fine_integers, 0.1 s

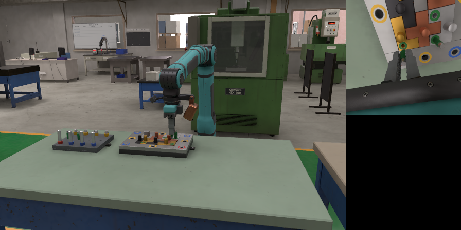R 673 12 947, 0 -1 -100, -98 -19 1, 11. Camera 1772 459 1331, -90 -36 -26, -37 93 -1
67344,1240,94677,24195,-19905,27,1135

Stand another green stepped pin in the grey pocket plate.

67383,1360,93823,24237,-19935,-33,857
